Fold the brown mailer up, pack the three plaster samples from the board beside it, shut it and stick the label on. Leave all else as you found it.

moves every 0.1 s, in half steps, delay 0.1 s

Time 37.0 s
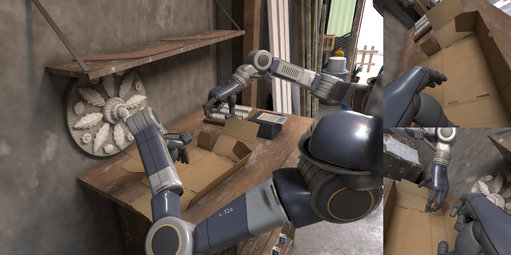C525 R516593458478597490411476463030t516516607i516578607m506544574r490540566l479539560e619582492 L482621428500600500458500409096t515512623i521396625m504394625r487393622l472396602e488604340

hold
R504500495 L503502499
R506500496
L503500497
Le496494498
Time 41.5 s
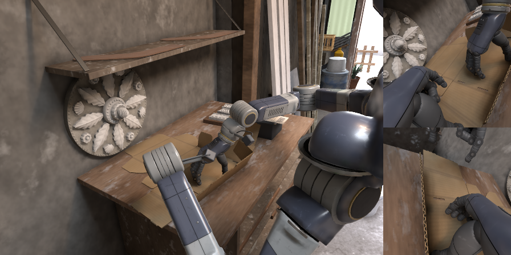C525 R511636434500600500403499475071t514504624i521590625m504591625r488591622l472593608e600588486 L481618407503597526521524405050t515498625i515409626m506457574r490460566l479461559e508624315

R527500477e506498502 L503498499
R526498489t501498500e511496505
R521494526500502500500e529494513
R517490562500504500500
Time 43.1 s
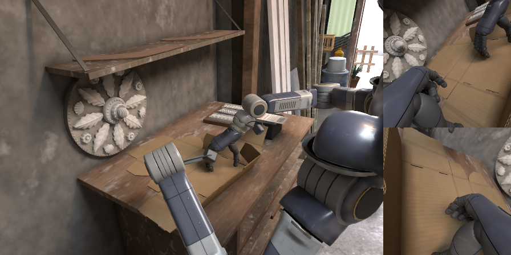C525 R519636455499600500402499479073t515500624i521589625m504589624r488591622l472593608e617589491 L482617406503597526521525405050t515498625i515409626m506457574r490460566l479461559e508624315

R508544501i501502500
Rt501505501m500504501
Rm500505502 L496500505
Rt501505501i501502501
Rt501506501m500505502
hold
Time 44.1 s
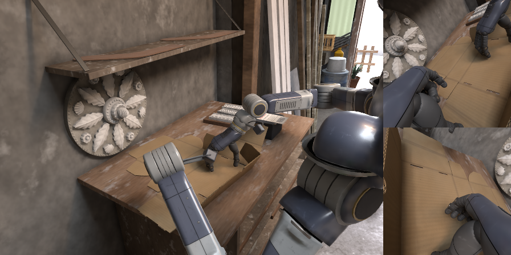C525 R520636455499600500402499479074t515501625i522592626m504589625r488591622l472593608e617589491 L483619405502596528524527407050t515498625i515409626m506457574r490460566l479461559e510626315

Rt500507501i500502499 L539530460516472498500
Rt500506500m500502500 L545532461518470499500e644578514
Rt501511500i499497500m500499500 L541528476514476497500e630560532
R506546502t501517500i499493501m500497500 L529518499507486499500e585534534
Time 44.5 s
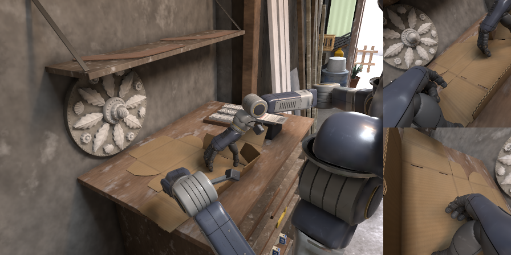C525 R520636455500600500402500479074t514502624i521592625m504590624r488591622l472593608e617589491 L491624398497592539541537417050t515498625i515409626m506457574r490460566l479461559e539642318

Rt501516500m501497501 L521516513503492499500e555520534
Rt501512501i500495501m501499501 L520518515501492498500
Rt501510501i500496501 L520518515501492498500
Rt501508501i500498500m500500501 L518516514503492499500
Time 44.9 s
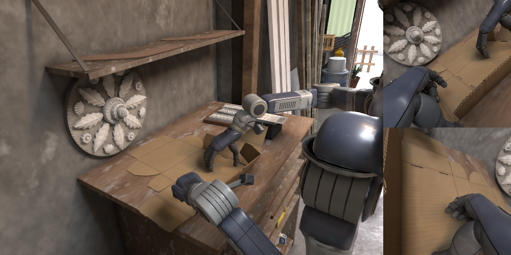C525 R520636455499600500402499479074t514501624i522592626m504589625r488591622l472593608e617589491 L496628400495591541548539421050t515498625i515409626m506457574r490460566l479461559e553646329

Rt501506501 L512512518503492499500
L495508526499496497500e486498481
Rt501505501i499499500 L481508529495502496500e415492392
Rm500501501 L472506529498502495500e402482404
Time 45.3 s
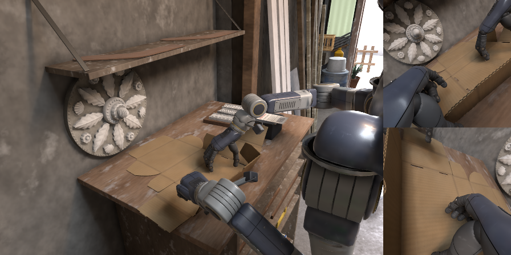C525 R519636455499600500402499478074t514501624i521591625m503589624r488591622l472593608e617589491 L495630405496591541550537422050t515498625i515409626m506457574r490460566l479461559e553646329

Rt500504500 L468498539500504489500
Ri500501500 L463492552501508483500
L464486565499508476500
Ri500499500 L477488570492504473500
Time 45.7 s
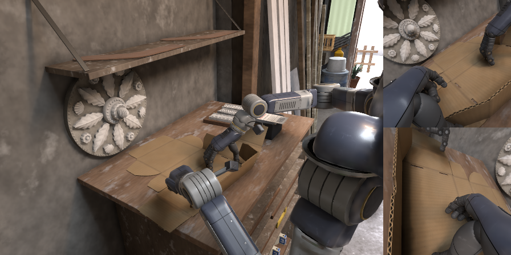C525 R520636455499600500402499478074t514501624i521592625m503589624r488591622l472593608e617589491 L489628415509591540550530419052t515500624i515409626m506457574r490460566l479461559e525637320

L496494570486500477500t500498500
Rt501503501 L514500569480494481500
L528506562475490487500e429454555
L543512551472488495500t501497500e443460558
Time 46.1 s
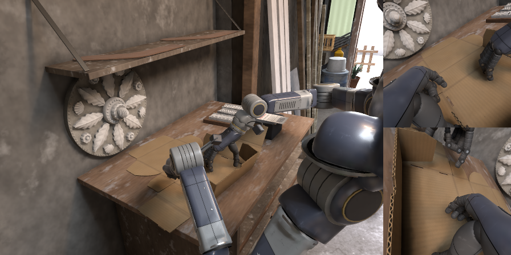C525 R519636455499600500402499478074t515500624i521591625m504588624r488591622l472593608e617589491 L492627429522594526556510418051t514499624i515409626m506457574r490460566l479461559e505626330

L554516536473490502500e462472558
L562520522477492508500t502498500e481484549
L554516510485494509500e492492534
Ri500501500 L526508505t502500500
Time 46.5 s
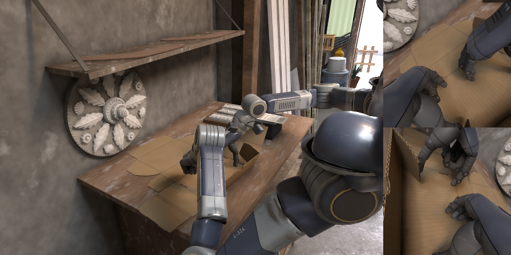C525 R519636455499600500402499478074t515500624i521591625m504588624r488591622l472593608e617589491 L505631433516598511561499421049t514496624i515409626m506457574r490460566l479461559e500622341

L488500512498504504500
L446494534499516506500
L422488545500524511500t501498498i500506494
L415484542501526513500t501491491i500511485
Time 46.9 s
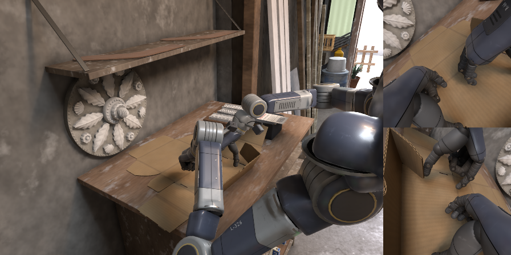C525 R519636455499600500402499478074t515500624i522591625m504588624r488591622l472593608e617589491 L493629440511599509551502414044t516495623i515414622m506457574r490460566l479461559e496618344

L422482525503528514500t500488484i500511485e475464502
L435480505504530517500t500489494i500503502m500500499r500500499l500500499e480472485
L444486489503530519500t499502498i500499499m500499500r501500500l500501500
L446496484503530519500t500499495i501501497r500500501
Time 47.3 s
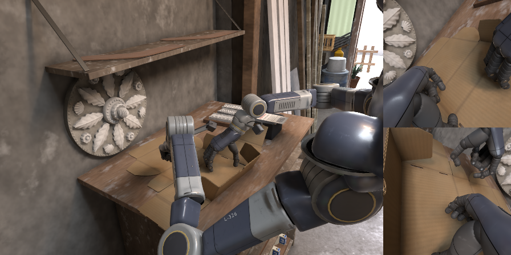C525 R519636455499600500402499478074t515500624i522591625m504588624r488591622l472593608e617589491 L479626440500600509529509405032t516485614i515420615m506456574r491460566l479461559e492611342

L449506483503530519500t500491491i501510493m500500498r500500499l500500499
L450516485501530518500t500501497i500499497m501500500r499500500l500499500
L452524486502530516500t499501501i500501498
L453530489502532516500t500505500i500496498m500500501l500500501
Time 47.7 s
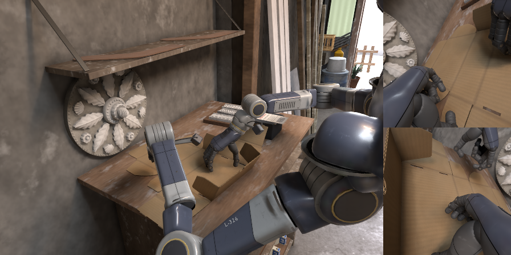C525 R519636455499600500402499478074t515500624i522591625m504588624r488591622l472593608e617589491 L467629437490599512504513401028t515483609i516423609m507456574r490460566l479460559e492611338

L453536489499532517500i500499498
L455538489499532517500
L464540493501526513500
L481546498e508510497
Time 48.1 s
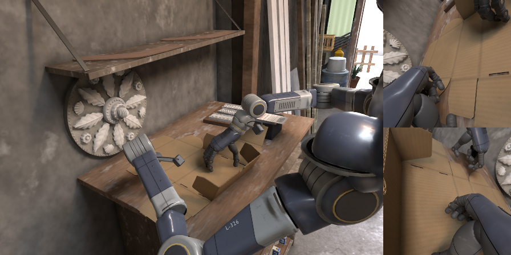C525 R519636455499600500402499478074t515500624i522591625m504588624r488591622l472593608e617589491 L458638435483597516483513402030t516484607i516422608m506456574r490460566l478461560e493612337

L495542502
L499522502499500502500
hold
hold
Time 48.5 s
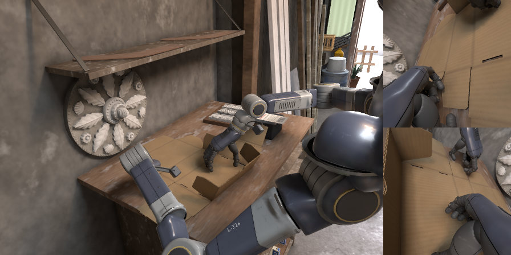C525 R519636455499600500402499478074t515500624i521592625m504589624r488591622l472593608e617589491 L458640435481597515482512402030t516484607i516422608m506456574r490460566l478461560e493613337

L504510510
L512510518
L517510522
L516506520
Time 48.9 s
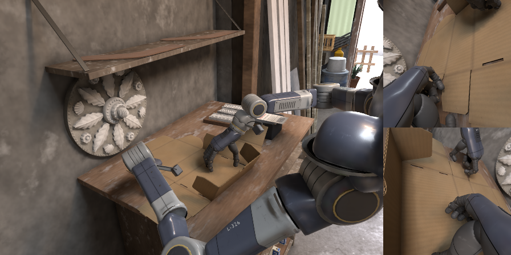C525 R519636455499600500402499478074t515500624i521591625m504588624r488591622l472593608e617589491 L460641437481597515482512402030t514484607i516422608m506456574r490460566l478461560e493613338

L513494516
L513478516
L514466517t504498499
L517462520t504497498
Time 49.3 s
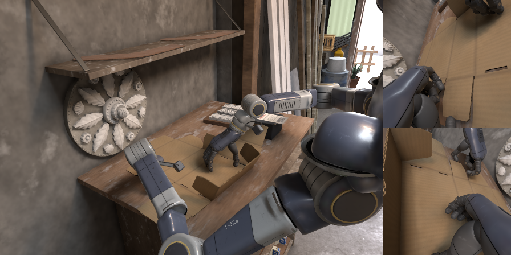C525 R519636455499600500402499479074t515499624i521591625m504588624r488591622l472593608e617589491 L461635439481597515482512402033t513487608i516422608m506456574r490460566l478461560e492612339

L525460528
L536458539t505496497e485476520
L548468555t506496498e487478529
L561486567t506496498e495488542
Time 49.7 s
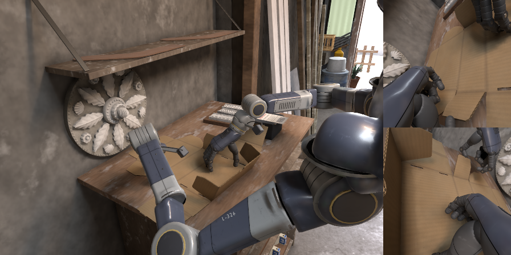C525 R519636454499600500402499479074t514500624i521591625m503588624r488591622l472593608e617589491 L468625446481597516482512402029t514484607i516422608m506456574r490460566l478461560e489606343

L564518573t507496498e505502544
L551532565
L541546548t501500499
L533554536t500502500
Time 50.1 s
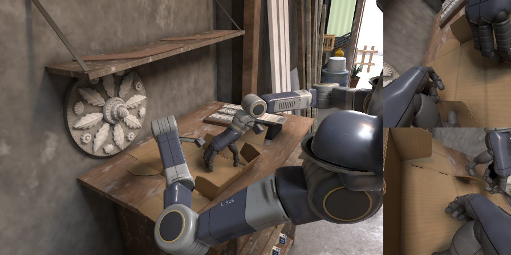C525 R519636455499600500402499478075t515500624i522591625m504588624r488591622l472593608e617589491 L479634458482597515482512402027t520481606i516422608m506456574r490460566l478461560e491608352

L517538520t499503500
L503506508t498503500
L494458498
L491420490t498502500e477460499
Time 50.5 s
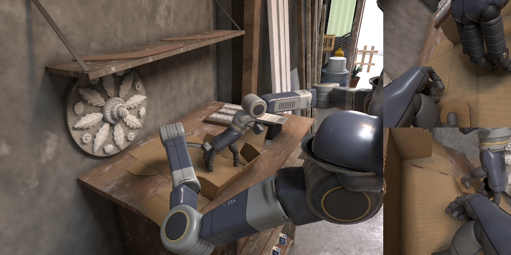C525 R519636455499600500402499478075t515500624i522591625m504588624r488591622l472593608e617589491 L480631459482597515482512402029t518483607i516422608m506456574r490460566l478461560e492609354

L486412472t498502500
L484424452
L480454429
L477480410500502500500
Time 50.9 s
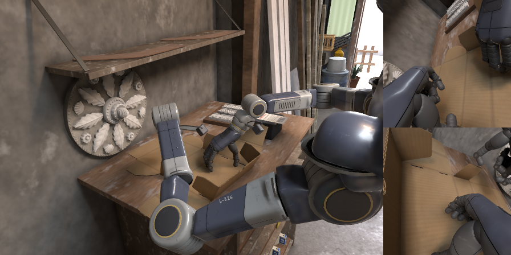C525 R519636455499600500402499478075t515500624i522591625m504588624r488591622l472593608e617589491 L476617449481597516482512402030t516484607i516422608m506456574r490460566l478461560e488603347

L479494402e508516421
L479498402e512516420
L477508401501502498500e521524424
L476520403503504497500
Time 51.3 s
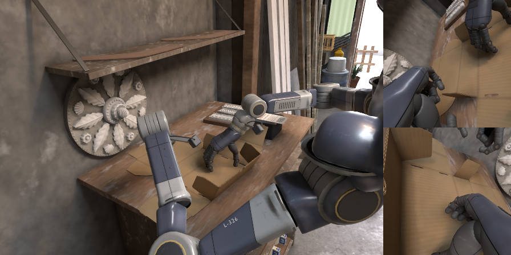C525 R519636455499600500402499478075t515500624i522591625m504588624r488591622l472593608e617589491 L471617424482597518481514403030t516485607i516422608m506456574r490460566l478461560e491608329

L476534407509504495500
L477546412514502493500
L476554414518502493500
L477558421518502493500
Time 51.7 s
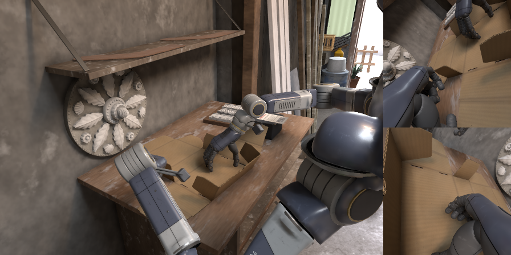C525 R519636455499600500402499478075t515500624i522591625m504588624r488591622l472593608e617589491 L466625406486595528480525405030t516485607i516422608m506456574r490460566l478461560e505621316

L482562445518502493500e561546478
L488558471518502494500e551536493
L496536490510500496500e530522502
L498512499503500499500e508506501
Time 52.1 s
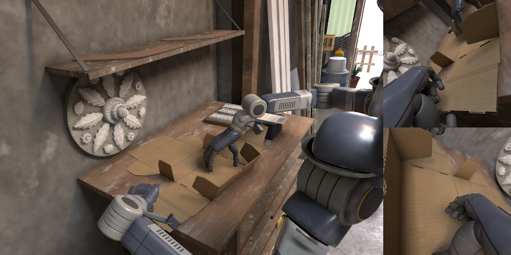C525 R519636455499600500402499479075t515500624i521591625m504588624r488591622l472593608e617589491 L464636398491591540480538410030t516485607i516422608m506456574r490460566l478461560e516629313

hold
hold
L506526502501500498500
L512546503503500499500
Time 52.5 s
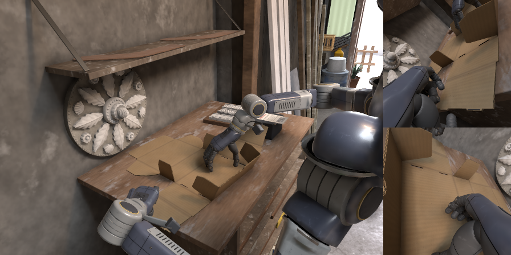C525 R519636455499600500402499479075t515500624i521591625m504588624r488591622l472593608e617589491 L464639398491591541480538410030t516485607i516422608m506456574r490460566l478461560e517630314

L519534512
L524508525
L518482525
L512462518
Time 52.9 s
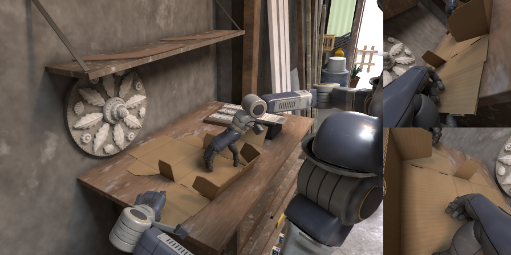C525 R519636455499600500402499479075t515500624i521591625m504588624r488591622l472593608e617589491 L468641401491591541480539410030t516485607i516422608m506456574r490460566l478461560e521633315

L513450516501502498500e476484494
L518446523502502494500e472480495
L522444529507504490500
L527444533513508486500t500499500
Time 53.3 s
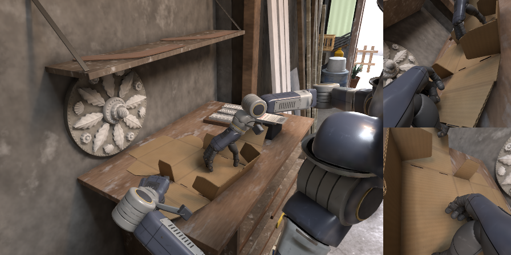C525 R519636455499600500402499479075t515500624i521591625m504588624r488591622l472593608e617589491 L473627406497589545480544412031t515485607i516422608m506456574r490460566l478461560e515630315

L534450538516512483500
L538456542513516484500
L542456548506520485500t501500500
L547456553503520488500
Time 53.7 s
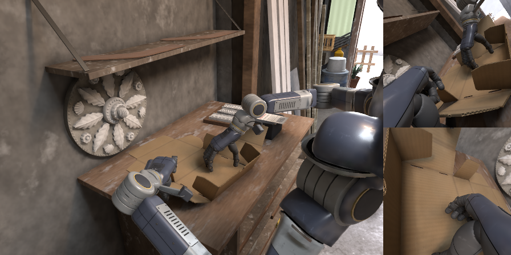C525 R519636455499600500402499479075t515500624i521591625m504588624r488591622l472593608e617589491 L481617414512585551476552418030t515484607i516422608m506456574r490460566l478461560e509627319

L552456557501520494500e459472526
L555460560499520497500l501500500e459470530
L556464563498518499500e465474537
L556466563497514501500t502498499e466474540
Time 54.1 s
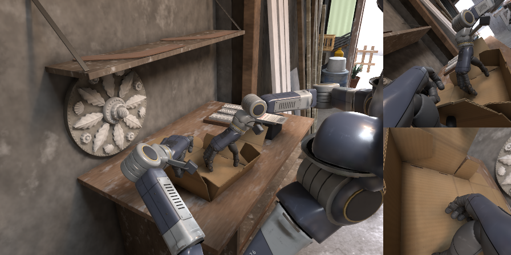C525 R519636455499600500402499478075t515500624i521591625m504588624r488591622l472593608e617589491 L495607427522586547463552423033t515488609i516422608m506456574r490460566l479460560e500621327

L554458562494508504500t503496498l500501500e460460542
L547452559489504506500t502497499i501504500e454444548
L513454545483502514500t500499500i501508500e449426543
L475458528482500523500t499496500i500504499m500500499r500500499l500500499
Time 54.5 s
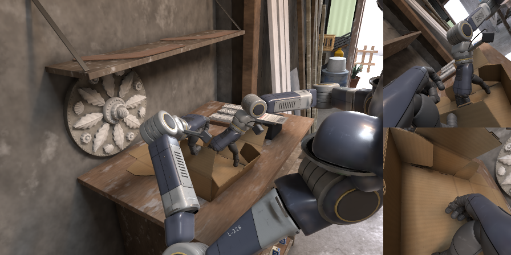C525 R519636455499600500402499478075t515500624i522591625m504588624r488591622l472593608e617589491 L502599437518591539457542420028t517485608i517426608m506456574r490460566l479461560e490608337

L439476515483498530500t500494498i500503499m500500498r500500498l500499498
L419500507488498534500t500493498i500502499m500500497r500500497
L414522509490500535500t500498499i500503501m500500501r500500501l500500501
L418540515490502535500t500498500i500504501e492474509
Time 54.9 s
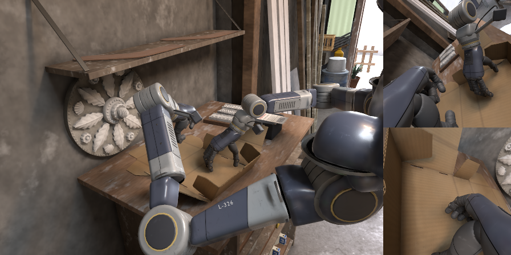C525 R519636455499600500402499478075t515500624i522591625m504588624r488591622l472593608e617589491 L483599440491596528449520416020t516478606i517430607m506456573r490460565l478461559e485595341

L427560523492502534500e497490507
L436576527493502532500t501496500
L440584529493504532500i501503499r500500499
L445580527494504530500t501492497i502509496m500500498r500500497l501500498
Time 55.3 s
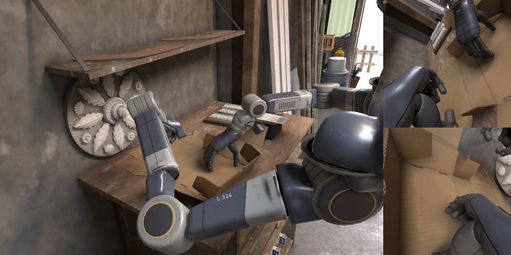C525 R519636455499600500402499478075t515500624i522591625m504588624r488591622l472593608e617589491 L470613444471593524444504417015t517475606i517433608m506456574r490460566l478461560e485595345

L467550516497502518500t500500499i500501500m500500501r500499500l501500500
L489516506t500501501i499497501m500500501r500500501
L499502502t500502502l500500501
hold
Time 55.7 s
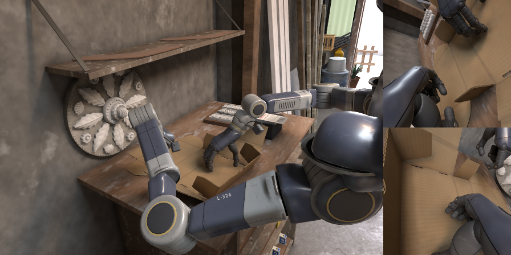C525 R519636455499600500402499478075t515500624i522591625m504588624r488591622l472593608e617589491 L465619446464590523443498418014t517474606i517433607m506456574r490460566l479461560e485597346

hold
hold
hold
L501502503
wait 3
L495526507t500498500i500501500
L492550509t500496499i500504499m500500498r500499498l500500498e506516502
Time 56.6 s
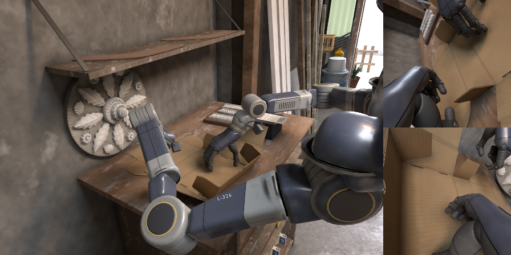C525 R519636455499600500402499478075t515500624i522591625m504588624r488591622l472593608e617589491 L465619447464590523443499418014t517473607i517433607m506456574r490460566l479461560e486598346

L491558511t500499500i500501500m500500499r500499500l501500500
L491552511t500497499i500503499m500500499r500500499l500500499
L495534507t500501500i500499500m500500501r500500501l500500501
hold
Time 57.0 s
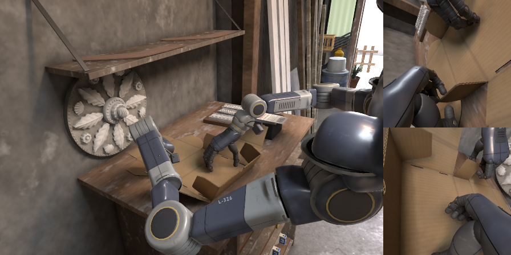C525 R519636455499600500402499478075t515500624i522591625m504588624r488591622l472593608e617589491 L464632449464591523443499418009t517470606i518435607m506457573r490460565l478461559e487602347

L499502502i500499501
Lt500497501i500503501m500500501
Lt500496500i500504500
Lt500496500i500505500
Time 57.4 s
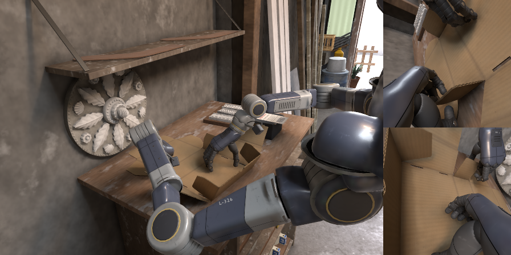C525 R519636455499600500402499478075t515500624i522591625m504588624r488591622l472593608e617589491 L464632449464590523443499418008t517469607i518436608m506457574r490460566l478461560e487602347

Lt500497500i500505500
Li500505500
Lt500498500i500505500
Lt500498500i500505500
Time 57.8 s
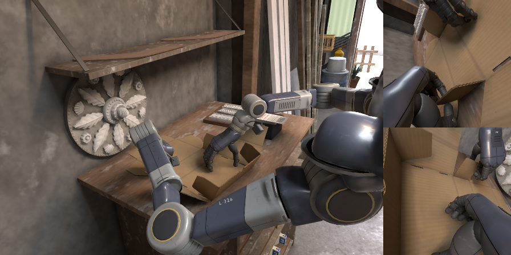C525 R519636455499600500402499478075t515500624i522591625m504588624r488591622l472593608e617589491 L464632449464590523443499418001t517466607i518442608m506457574r490460566l478461560e487602347

Lt500497500i500505500
Li501505500
Lt500497500
Lt501499498i501503498m500500499
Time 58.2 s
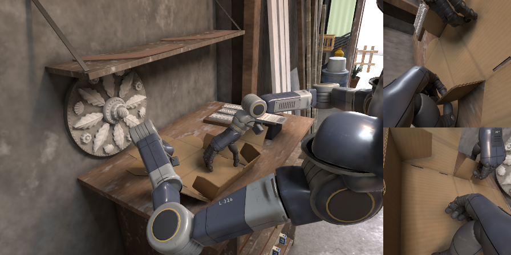C525 R519636455499600500402499478075t515500624i522591625m504588624r488591622l472593608e617589491 L464631449464590523443499418000t517464607i519447609m506457574r490460566l478461560e487602347

Lt501494496i501507495m500500497r500500497l501500498
Lt502489493i502511492
Lt501488493i502511492m500500497r500500497l501499497
L501498498t502487493i503513492m500500497r500500497
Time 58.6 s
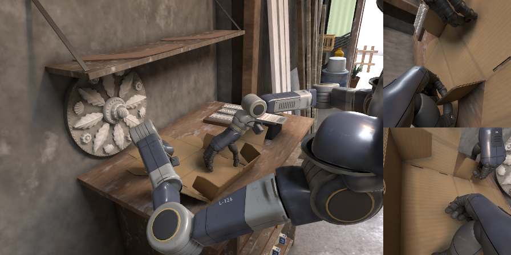C525 R519636455499600500402499478075t515500624i522591625m504588624r488591622l472593608e617589491 L464632449464590523443499418000t518463606i519447608m506457572r490460564l479461558e487602347

L510488491501500498500m500500497l501500498
L520476483501502498500m500500497r500500497l500500498
L528474475501504498500t501488493i503513491m500500497l500500498
L531478472502502496500m500500497r500499497l500500498
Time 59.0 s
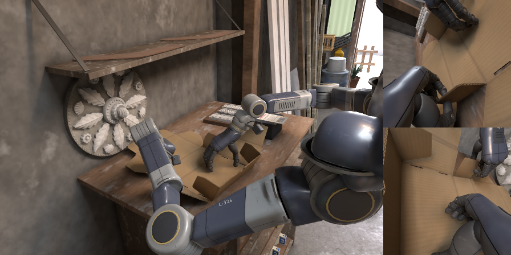C525 R519636454499600500402499478075t515500624i522591625m504588624r488591622l472593608e617589491 L467627446465590525442500419000t518462606i519447608m506456567r490460560l479460554e487603344

L534484471503502497500
L537490470m500500497r500499497l500499498e504508465
L537496468502504496500
L537502468
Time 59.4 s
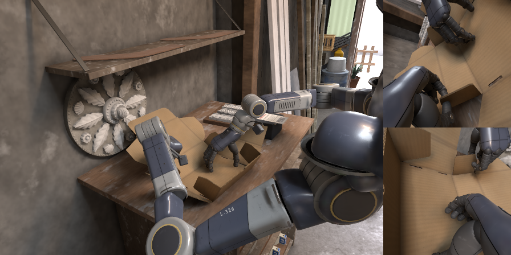C525 R519636454499600500403499478075t514500624i522591625m504588624r488591622l472593608e617589491 L475624440467590529440504420000t515462606i519448608m506456564r490459557l478459552e488605337

L537508468499502497500m500499499r500499499l500499499
L537514470499502497500
L534522471
L531526474
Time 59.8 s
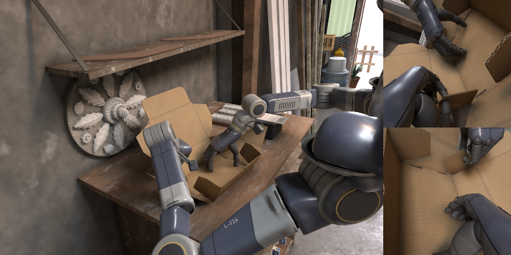C525 R519636454499600500402499478075t514500624i522591625m504588624r488591622l472593608e617589491 L482625433469590530439506421000t515462605i519448607m506456563r490458556l478458551e492610331

L518520484498500499500
hold
L500508500
hold
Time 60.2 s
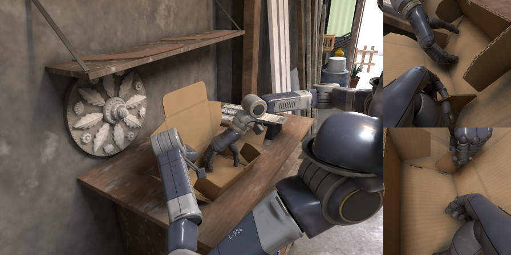C525 R519636454499600500402499478075t514500624i522591625m504588624r488591622l472593608e617589491 L485627431469590530439506421000t515462605i519448607m506455563r490458556l478458551e493612328

L500508500t505487492i503514491r499499500
L503512497t505484490i503516489
R509538504 L504516495i504516489
R513500501 L503514497e504502491
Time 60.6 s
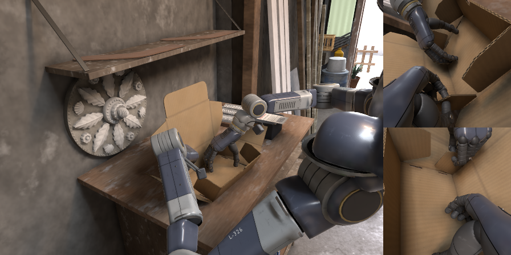C525 R520636454499600500402499478075t514500624i522591625m504589624r488591622l472593608e617589491 L485627431469590530439506421000t516462605i520448607m506455563r490457556l478458551e494613328

R516456498m500502501
R515414496496502505500t500498501i499502501m500502501r500503500l500503499e514462508
R518396494495502507500t500491500i499507501m500508500r500508500l500507497e518454510
R522398499495502507500t500488499m500512500r500510500l500508496e523458508
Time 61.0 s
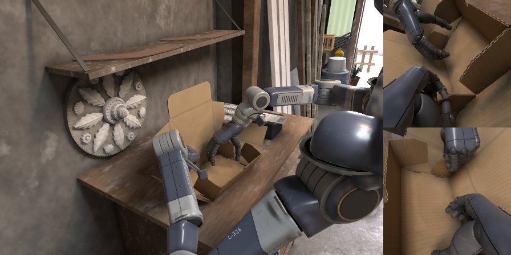C525 R523621454498600498402498479080t515500625i521596626m504594626r488595622l472596607e620582492 L486628431469590530439506421000t516462605i519448607m506455563r490457556l478458551e494612327

R528404505496504505500i500507499r500509500l500507497
R548424520494506504500
R569446536495510502500 L499510497
R583466546495512502500e592506494
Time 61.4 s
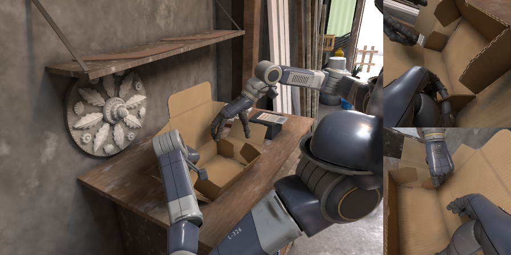C525 R531605457494600495402494483096t515491624i521602625m504603625r488604622l472602604e632577493 L486628431469590530439506421000t516462605i519448607m506455563r490457556l478458551e494612327

R588480548495512502500e602510485
R590486549496512500500
R587488550496512500500
R585494551493512501500e586528463
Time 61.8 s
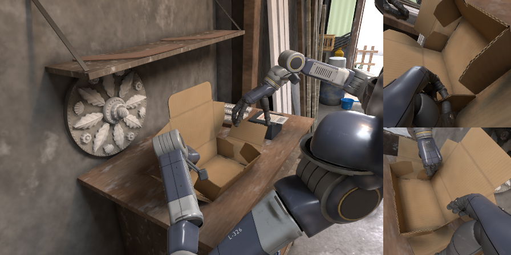C525 R551600468492599492401492493096t515491624i521603625m504603625r488604622l472602603e654581488 L486628431469590530439506421000t516462605i519448607m506455563r490457556l478458551e494612327

R581498554491516501500e581530458
R572506557486520503500e572536454
R563514557481524505500
R560518558481528505500
